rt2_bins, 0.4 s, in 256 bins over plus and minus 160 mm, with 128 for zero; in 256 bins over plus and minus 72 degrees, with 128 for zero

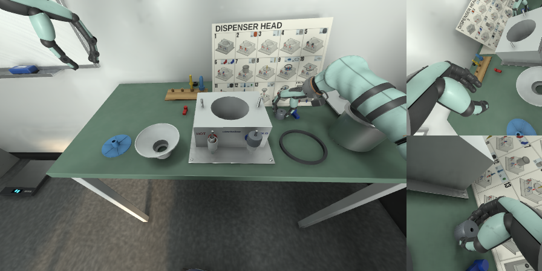R 728 -193 25, 0 0 -100, 66 75 0, 29, tips 13 18 104, 20 59 105, 5 60 105. L 529 311 286, 0 0 -100, -91 42 0, 26, tips 12 -20 104, 21 -58 106, 5 -59 106. Base. Camera 258 15 393, 65 14 -75, 15 -99 -5

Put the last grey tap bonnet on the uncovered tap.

0 128 128 142 128 128 128 211 127 129 128 128 127 127 128 128 128 128 128 128 128 128 128 172 128 128 128 128 128 128 128 128 128 128 128 128
